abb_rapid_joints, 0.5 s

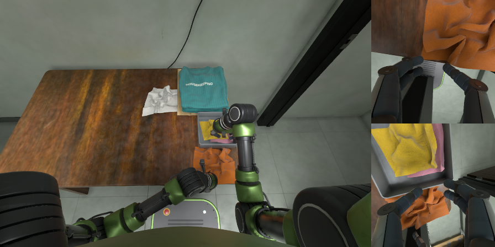R joints -3 -2 120 26 -106 105, 451 -188 126, 10 -25 -96, -8 -97 24, 40, tips 0 -29 145, 12 28 146, -12 28 147. L joints -62 -17 118 8 -63 151, 253 -75 51, 17 5 -98, 8 -100 -4, 36, tips 0 27 145, 12 -26 147, -12 -26 146. Torso joints 621. Base. Head 0 60. Camera 98 0 859, 50 0 -87, 0 -100 0
T_ROB_R: MoveAbsJ [-3.5,-2.4,119.6,25.9,-105.9,104.8], vmax, fine, tool0;
T_ROB_R: g_MoveTo 39.7;
T_ROB_R: Set_thumb [0.0,-29.0,145.5];
T_ROB_R: Set_index [11.5,27.8,146.4];
T_ROB_R: Set_middle [-11.5,27.8,146.6];
T_ROB_L: MoveAbsJ [-61.6,-17.0,118.4,7.9,-63.3,151.3], vmax, fine, tool0;
T_ROB_L: g_MoveTo 36.0;
T_ROB_L: Set_thumb [0.0,27.2,145.4];
T_ROB_L: Set_index [11.5,-26.1,146.7];
T_ROB_L: Set_middle [-11.5,-25.8,146.2];
Set_torso [620.5];
Set_base [0.0,0.0,0.0];
Set_head [0.0,60.1];

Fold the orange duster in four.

T_ROB_R: g_MoveTo 39.8;
T_ROB_R: Set_thumb [0.0,-29.3,145.4];
T_ROB_R: Set_index [11.5,27.9,146.3];
T_ROB_R: Set_middle [-11.5,27.7,146.5];
T_ROB_L: MoveAbsJ [-59.3,-16.3,113.7,10.8,-60.2,150.6], vmax, fine, tool0;
T_ROB_L: g_MoveTo 36.4;
T_ROB_L: Set_thumb [0.0,27.2,145.3];
T_ROB_L: Set_index [11.5,-26.3,146.5];
T_ROB_L: Set_middle [-11.5,-26.3,146.0];
Set_base [0.0,-0.2,0.0];
Set_head [0.1,60.1];
